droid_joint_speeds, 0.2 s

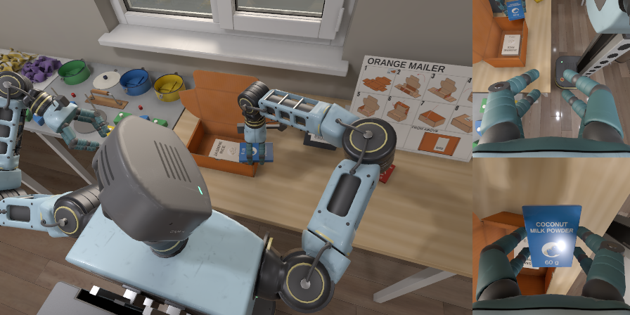R joints 111 21 -108 94 -70 80 53, 455 -41 119, -1 -1 -100, -97 -26 2, 69, tips 19 -41 131, 19 44 131, -19 44 131, -19 -42 131. L joints 140 111 -103 112 -43 114 -150, 275 366 270, 0 -71 -71, -100 -1 0, 35, tips 18 25 131, 19 -25 130, -19 -26 131, -19 26 131. Torso joints 612. Base. Camera -52 -188 821, 54 23 -81, 30 -95 -7

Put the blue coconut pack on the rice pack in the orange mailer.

[-0.18, -0.89, 0.04, -1.14, 0.16, 0.11, 0.32, 0.52, 0.000, 0.000, 0.000, 0.000, 0.000, 0.000, 0.000, 0.000, 0.000, 0.000, 0.000, 0.000, 0.00, 0.00, 0.00, 0.00, 0.01, 0.00, 0.01, 0.69, 0.000, 0.000, 0.000, 0.000, 0.000, 0.000, 0.000, 0.000, 0.000, 0.000, 0.000, 0.000, -0.002, 0.000, 0.000, 0.00]
